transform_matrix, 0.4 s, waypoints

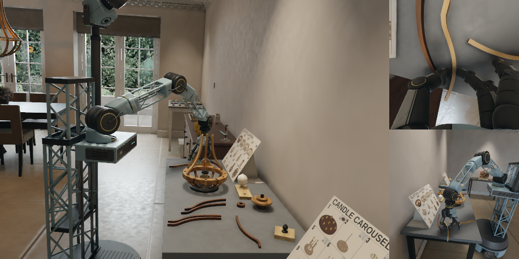R 544 682 30, 0 0 -100, -88 -47 0, 7, tips 0 -17 176, 30 94 176, 0 14 178, -30 94 176. Base. Camera 655 -1475 674, -8 98 -20, 99 10 5
matrix: 0.475 -0.880 -0.001 0.544 -0.880 -0.475 0.004 0.682 -0.004 -0.001 -1.000 0.030; gripper: 0.007; thumb: 0.000 -0.017 0.176; index: 0.030 0.094 0.176; middle: 0.000 0.014 0.178; ring: -0.030 0.094 0.176
base: 0.000 0.000 0.000

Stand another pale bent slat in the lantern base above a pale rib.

matrix: 0.360 -0.933 0.000 0.532 -0.933 -0.360 0.005 0.719 -0.005 -0.002 -1.000 0.071; gripper: 0.021; thumb: 0.000 -0.024 0.176; index: 0.030 0.115 0.164; middle: 0.000 0.021 0.178; ring: -0.030 0.117 0.164
